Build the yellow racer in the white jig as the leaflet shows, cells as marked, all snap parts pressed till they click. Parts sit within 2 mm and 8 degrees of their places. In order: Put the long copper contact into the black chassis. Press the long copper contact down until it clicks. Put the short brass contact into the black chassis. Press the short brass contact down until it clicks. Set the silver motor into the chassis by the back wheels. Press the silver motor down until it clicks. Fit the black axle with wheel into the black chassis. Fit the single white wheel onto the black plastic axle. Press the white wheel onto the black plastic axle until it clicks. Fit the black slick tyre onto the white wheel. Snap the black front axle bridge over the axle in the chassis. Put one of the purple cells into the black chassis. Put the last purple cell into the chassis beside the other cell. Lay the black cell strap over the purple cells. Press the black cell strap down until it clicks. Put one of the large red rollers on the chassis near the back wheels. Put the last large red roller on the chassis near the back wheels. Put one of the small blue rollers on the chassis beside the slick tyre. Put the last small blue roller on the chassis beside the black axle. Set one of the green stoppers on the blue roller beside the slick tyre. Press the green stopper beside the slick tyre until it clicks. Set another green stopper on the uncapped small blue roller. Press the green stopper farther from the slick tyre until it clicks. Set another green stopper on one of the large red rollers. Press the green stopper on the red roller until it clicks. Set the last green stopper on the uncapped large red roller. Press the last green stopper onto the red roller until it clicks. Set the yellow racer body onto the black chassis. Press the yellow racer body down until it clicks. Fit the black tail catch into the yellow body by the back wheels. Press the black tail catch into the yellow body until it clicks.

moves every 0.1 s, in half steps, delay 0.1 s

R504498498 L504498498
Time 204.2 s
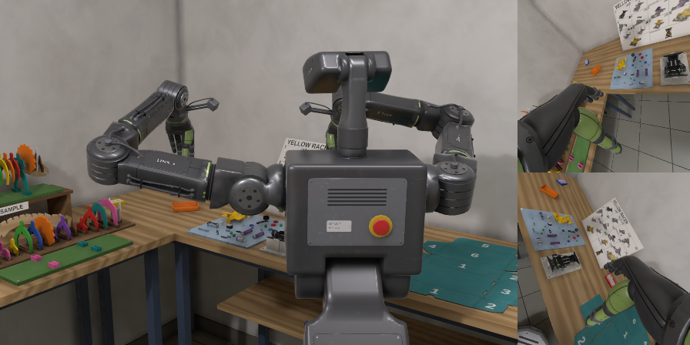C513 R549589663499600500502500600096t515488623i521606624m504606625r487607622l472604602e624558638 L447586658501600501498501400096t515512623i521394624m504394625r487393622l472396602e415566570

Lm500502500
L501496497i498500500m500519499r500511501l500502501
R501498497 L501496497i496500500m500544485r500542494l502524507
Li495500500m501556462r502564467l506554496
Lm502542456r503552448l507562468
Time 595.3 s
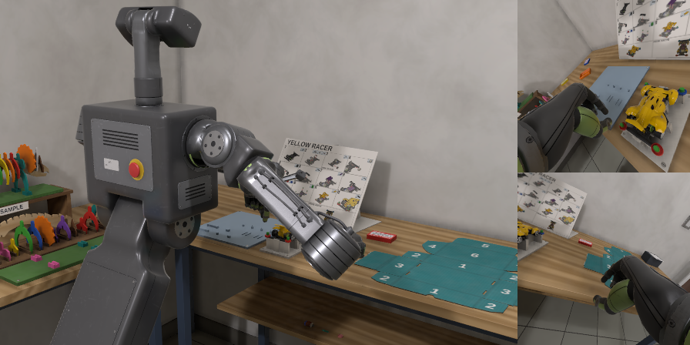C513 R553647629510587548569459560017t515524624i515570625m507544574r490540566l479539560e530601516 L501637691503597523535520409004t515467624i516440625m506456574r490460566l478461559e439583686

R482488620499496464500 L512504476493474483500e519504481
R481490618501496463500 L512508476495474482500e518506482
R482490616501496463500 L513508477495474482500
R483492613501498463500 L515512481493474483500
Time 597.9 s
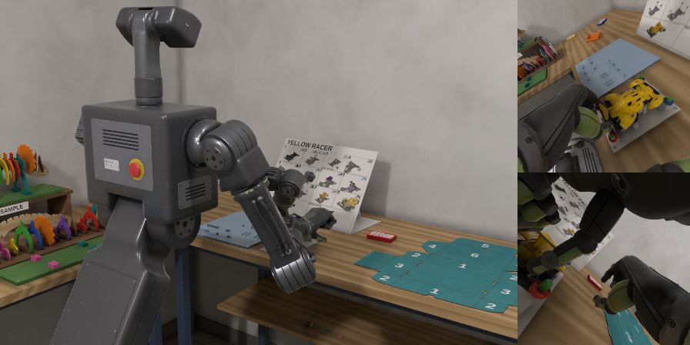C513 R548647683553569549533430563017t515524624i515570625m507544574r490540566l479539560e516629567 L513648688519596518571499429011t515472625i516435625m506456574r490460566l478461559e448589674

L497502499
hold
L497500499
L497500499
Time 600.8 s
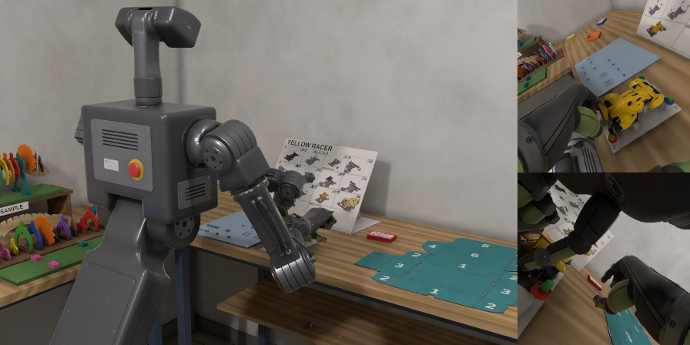C513 R548647683553569549533430563017t515524624i515570625m507544574r490540566l479539560e516629567 L513649688519596518571499430000t516464623i516442625m507456571r490460563l479460557e448590674

Lt501490497i502510497m500500499l500500499
Lt501489496i502511496
L498502501500498500500t501488496i502512496m500500499r500500499l500500499
L498502501500494500500t501487495i502513495m500500499
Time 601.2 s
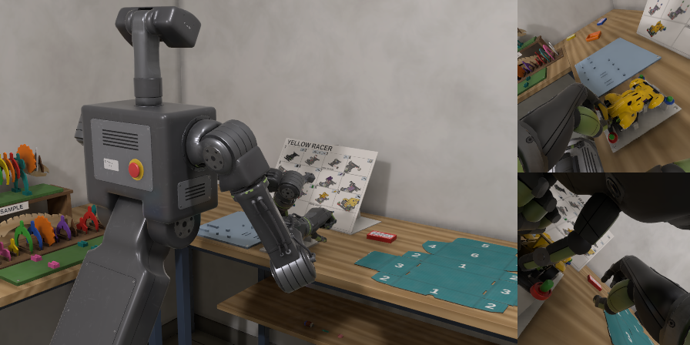C513 R548647683553569549533430563017t515524624i515570625m507544574r490540566l479539560e516629567 L513649688519596518571499430000t516464623i516442625m507456569r490459561l478460556e448590674

L497502499500490500500t501485495i502514495m500500498r500500499l501500499
L499504498500488500500i503515494
L497504499498490501500t502483494i503516493r500499499l500500499
L497504499497490499500t502483494i503518493
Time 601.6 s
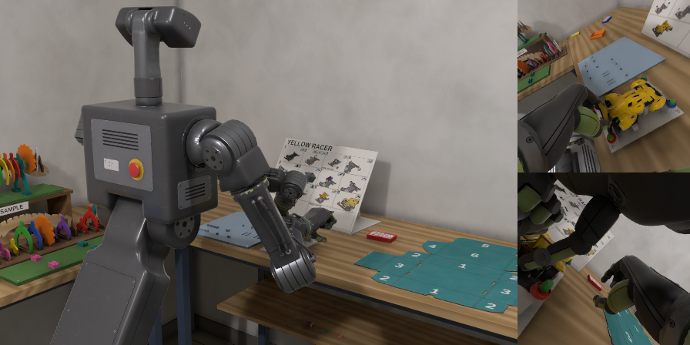C513 R548647683553569549533430563017t515524624i515570625m507544574r490540566l479539560e516629567 L513649688518596520575499434000t515464623i516442625m507456568r490459561l479460555e450590672

L497502499500488500500t502481493i503519492m500500499r500499499
L497504499500488500500
L497504499500490500500t503479492i504520491m500500499r500500499l501499499
L498502501500488500500t503479491i503522490m500500499
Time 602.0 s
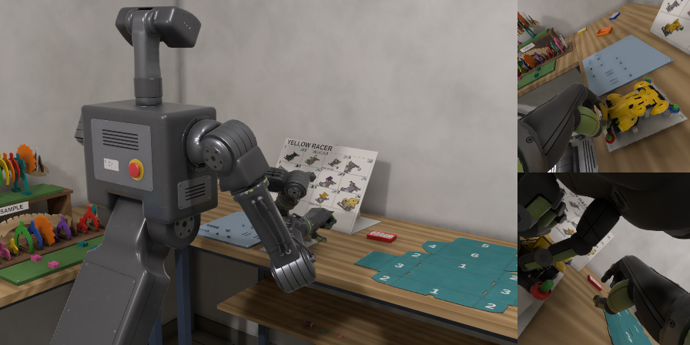C513 R548647683553569549533430563017t515524624i515570625m507544574r490540566l479539560e516629567 L513649688517596521580499441000t514463623i517442625m507456567r490458560l478460554e452590670

L499502503500490500500t503478490i501523489r500500499
L501502506500496500500
Lt503476489i501525488m500500499r499500499l500500499
L497504499
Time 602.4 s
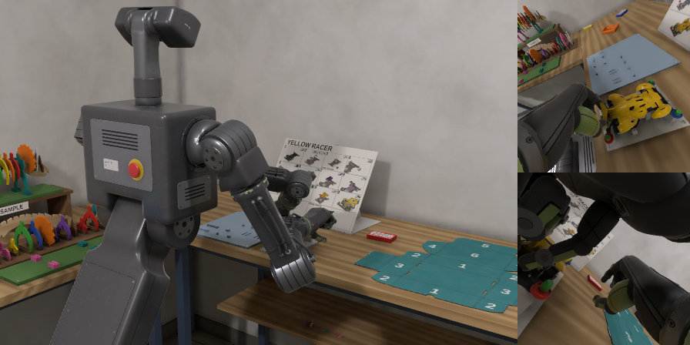C513 R548647683553569549533430563017t515524624i515570625m507544574r490540566l479539560e516629567 L513649688516596522584499446000t513463623i518442625m507456566r490458559l479459553e453590668

Lt506474488i504527486m500500498r500499498
hold
Lt506472487i505528485m500499499l500499499
Lt506471486i505529484
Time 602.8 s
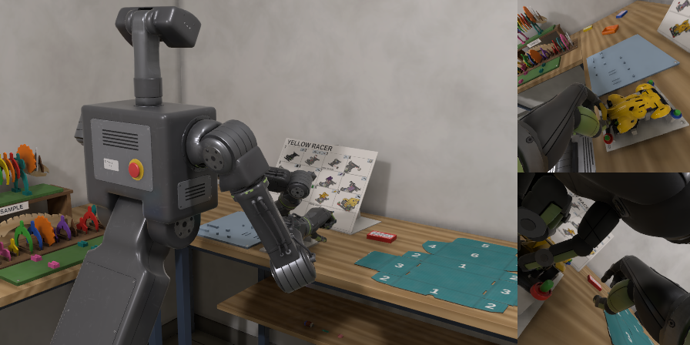C513 R548647683553569549533430563017t515524624i515570625m507544574r490540566l479539560e516629567 L513649688516596523584499446000t513463623i517442625m507456564r490457557l478459552e453590668

hold
hold
hold
hold
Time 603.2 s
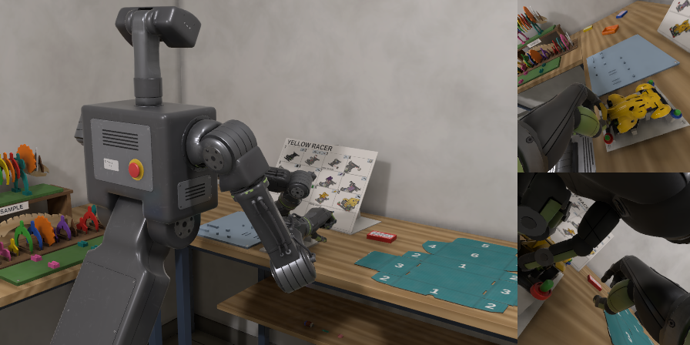C513 R548647683553569549533430563017t515524624i515570625m507544574r490540566l479539560e516629567 L513649688515596523584499446000t513463623i517442625m507455564r490457557l478458552e453590668

Lt506470486i505530484m500500499r499500499l500500499
Rt501501500i500501500
Rt520510500i500517501m499498508r500500502
Rt543529490i501539495m498515537r499501520l500498508
Rt550548474i504560481m496562550r495532550l495512534
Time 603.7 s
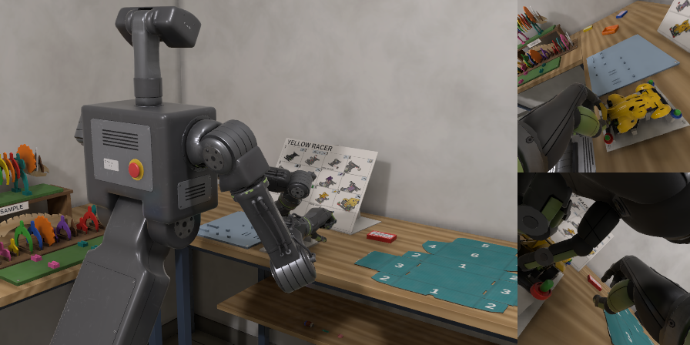C513 R548647683553569549533430563017t520526625i515573626m506543576r490540567l479539560e516629567 L513649688515596523584499446000t513463623i517442625m507455563r490457556l478458551e453590668

Rt531559459i510554474m498606521r493585542l485551543
Rt504553458i508530482m500591495r493602509l480581518
Rt489535472i507512491l484569495
Rt493513489i503504496r500522488l493531487
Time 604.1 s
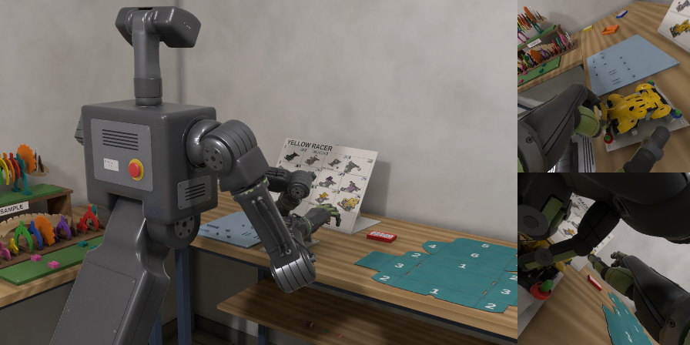C513 R548647683553569549533430563035t570586587i523636604m503637616r483613618l465583605e516629567 L513649688515596523584499446000t513463623i517442625m507455563r489457556l478458551e453590668

Rt497498503i497489510m500494504r500499501l499508493
Rt494484511i491456525m499451519r501470517l501491506
Rt484470513i491427523m500408499r504423506l509454512
Rt472459505i496427511m502409462r507408468l517425489
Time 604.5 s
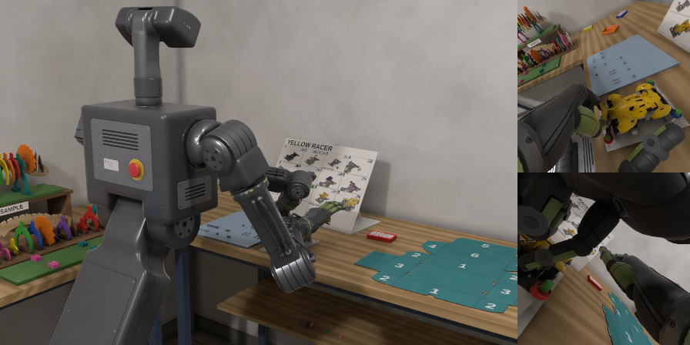C513 R548647683553569549533430563018t560596581i521624615m504635616r483631609l459616592e516629567 L513649688515596523584499446000t513463623i517442625m507455563r489457556l478458551e453590668

Rt469460495i500456499m503445453r506434450l515436466
Rt476471493l514469460
Rt488485495i500495499m500497491r501497485
Rt496495497i500496499m500500494r500500494l501499492
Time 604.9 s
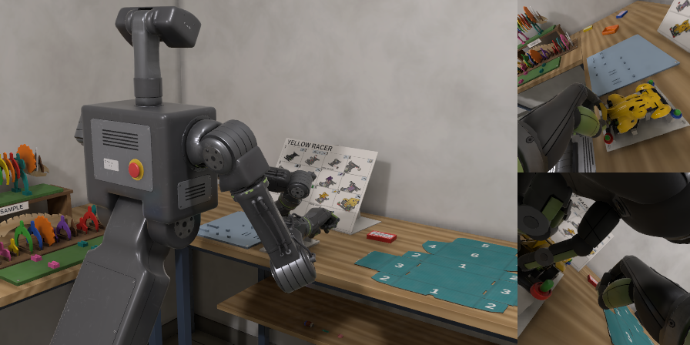C513 R548647683553569549533430563000t527551583i517553626m506544580r490540573l477540569e516629567 L513649688515596523584499446000t513463623i517442625m507455563r489457556l478458551e453590668

Rt498497498i500496499m500500496l500500495
Ri501496499
R497496499500496500500r500500499
R497494499499486503500i500499500
